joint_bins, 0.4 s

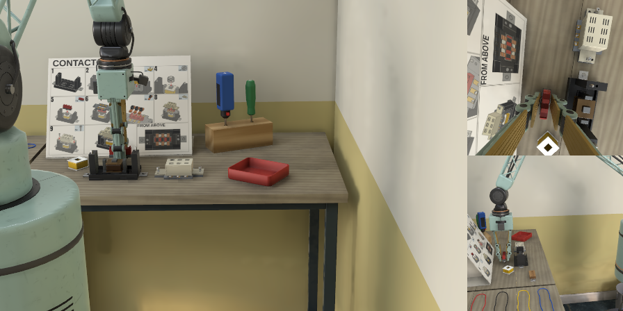R joints 56 51 102 0 28 -97, 462 -651 36, 0 1 -100, -65 76 1, 27. Torso joints 167. Base. Camera -1022 542 637, 63 -71 -31, -75 -66 -2

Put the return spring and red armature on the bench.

128 130 129 130 124 126 67 128 128 128 128
